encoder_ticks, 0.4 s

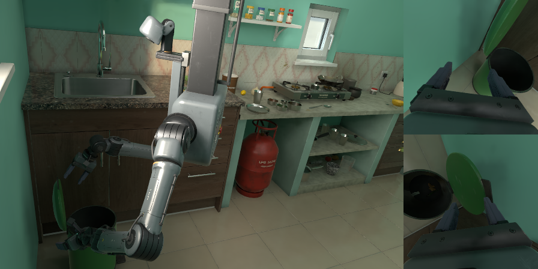R joints 15 -7 -27 93 -14 -75 103, 547 51 620, 46 30 -84, 73 41 55, 60. L joints -6 50 -43 96 6 -9 -135, 447 260 463, 75 -34 -57, -38 -92 6, 83. Torso joints 183. Base. Camera -170 1155 1481, 11 -90 -41, -97 -18 13
2215,1973,1738,3103,1890,1193,3221,60,1985,2611,1559,3135,2118,1943,517,83,183,0,0,2048

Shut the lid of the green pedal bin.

2292,1929,1747,3049,1884,1146,3199,60,1983,2611,1558,3137,2119,1942,516,83,183,0,0,2048
